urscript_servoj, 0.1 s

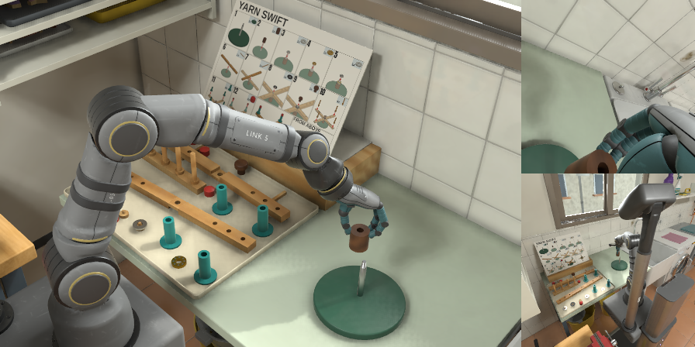R joints 18 15 -6 104 -28 28 44, 500 -224 176, 1 -1 -100, 69 -73 2, 27, tips 13 18 104, 18 58 105, 3 58 105. Torso joints 579. Base. Camera -265 -717 991, 57 55 -61, 70 -72 0
servoj([0.3196, 0.2612, -0.0963, 1.8190, -0.4894, 0.4932, 0.7745])
rq_move(169)
set_thumb([0.013, 0.018, 0.104])
set_index([0.018, 0.058, 0.105])
set_middle([0.003, 0.058, 0.105])
set_torso([0.579])
set_base([0.000, 0.000, 0.0000])

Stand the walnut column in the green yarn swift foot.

servoj([0.3982, 0.2785, -0.0911, 1.8071, -0.4273, 0.4584, 0.6617])
rq_move(217)
set_thumb([0.014, 0.035, 0.100])
set_index([0.017, 0.047, 0.102])
set_middle([0.003, 0.052, 0.103])
set_base([0.000, 0.000, -0.0005])
